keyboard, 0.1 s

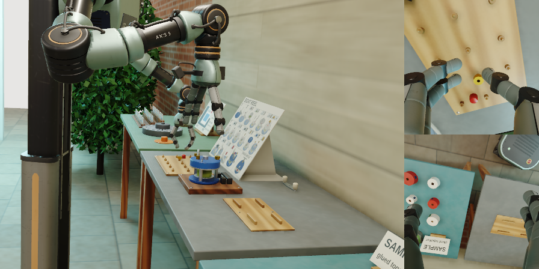R 17 169 1107, 3 100 0, -47 1 88, 126, tips 0 -75 146, 12 74 147, -12 74 147. L -58 427 2086, 0 100 0, -99 0 16, 25, tips 0 22 145, 12 -20 147, -12 -21 147. Base. Camera 519, 1 18 98, 100 -7 0

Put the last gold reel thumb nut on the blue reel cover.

L> a3 f4 w13
